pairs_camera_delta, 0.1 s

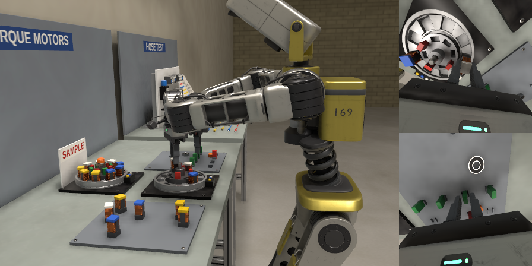R -7 71 1536, 2 98 21, 17 -21 96, 21. L -85 93 1284, 1 98 20, -34 -18 92, 22. Base. Camera 422, -2 -98 -21

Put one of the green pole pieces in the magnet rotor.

R: position x=+0 y=+4 z=+1 grip=-21 | L: position x=+0 y=+9 z=+2 rotation rx=+0.1 ry=+0.0 rz=+0.0 grip=-22 | base forward=+0 left=+0 turn_left=+0.0
